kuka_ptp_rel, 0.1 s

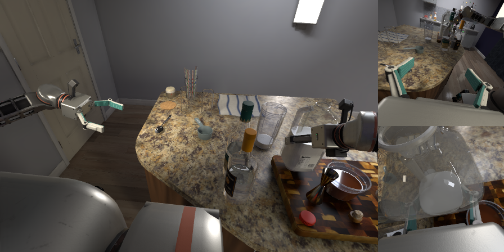R joints 104 100 -98 108 -111 60 -9, 543 -624 166, 71 4 -70, 5 -100 0, 100. L joints 68 43 -68 86 -56 67 -92, 585 73 182, -5 -96 -26, -100 5 0, 143. Torso joints 326. Camera 7 -291 590, 80 10 -59, 12 -99 0

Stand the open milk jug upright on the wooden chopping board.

R: GRIP(89.7)
L: PTP_REL {A1 0.00, A2 0.02, A3 0.01, A4 0.05, A5 0.00, A6 -0.02, A7 0.02}
